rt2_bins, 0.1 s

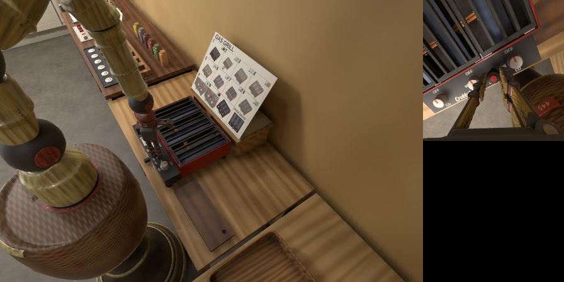R 347 43 132, 0 0 -100, -65 -76 0, 28. Base. Camera 79 -542 946, 45 43 -78, 69 -72 0

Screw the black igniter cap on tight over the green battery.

0 128 128 129 128 128 128 220 128 128 128
